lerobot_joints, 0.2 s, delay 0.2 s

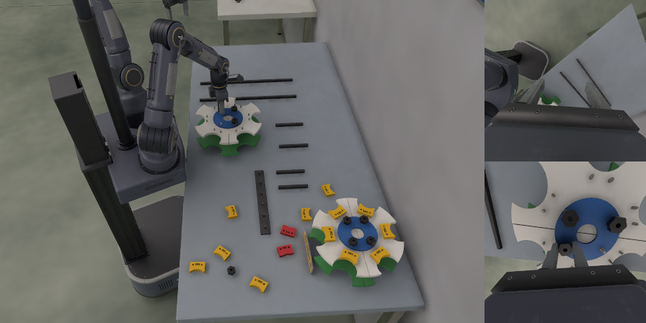R joints -59 48 -33 104 10 45 35, 391 15 967, 0 0 -100, -18 -98 0, 27. L joints 20 0 8 85 -20 91 -80, 365 387 1222, 0 0 -100, 92 39 0, 81. Torso joints 574. Base. Camera -81 -1185 2036, 29 61 -74, 90 -44 -1
{"right_j1.pos": -59.0, "right_j2.pos": 47.9, "right_j3.pos": -33.4, "right_j4.pos": 104.2, "right_j5.pos": 10.5, "right_j6.pos": 45.1, "right_j7.pos": 35.0, "right_grip.pos": 25, "left_j1.pos": 19.6, "left_j2.pos": -0.2, "left_j3.pos": 7.9, "left_j4.pos": 85.3, "left_j5.pos": -19.9, "left_j6.pos": 90.6, "left_j7.pos": -79.6, "left_grip.pos": 74, "t1.pos": 574.0, "forward.pos": 0.0, "left.pos": 0.0, "turn_left.pos": 0.0}

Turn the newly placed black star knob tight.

{"right_j1.pos": -67.8, "right_j2.pos": 53.9, "right_j3.pos": -47.0, "right_j4.pos": 104.1, "right_j5.pos": 26.5, "right_j6.pos": 48.2, "right_j7.pos": 77.4, "right_grip.pos": 13, "left_j1.pos": 19.6, "left_j2.pos": -0.1, "left_j3.pos": 7.9, "left_j4.pos": 85.3, "left_j5.pos": -19.9, "left_j6.pos": 90.6, "left_j7.pos": -79.6, "left_grip.pos": 74, "t1.pos": 573.8, "forward.pos": -0.1, "left.pos": 0.1, "turn_left.pos": 0.0}
